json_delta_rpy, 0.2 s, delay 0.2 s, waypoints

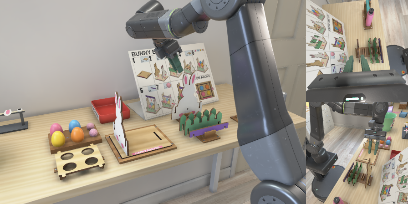R 620 -57 1012, 0 -50 -87, -100 0 0, 22. Base. Camera -161 417 1269, 83 -39 -40, -43 -90 1

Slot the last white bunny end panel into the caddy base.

{"arm": {"position": {"x": -4.8, "y": -10.4, "z": -20.7}}, "base": {"forward": 0.1, "left": 0.3, "turn_left": 0.0}}
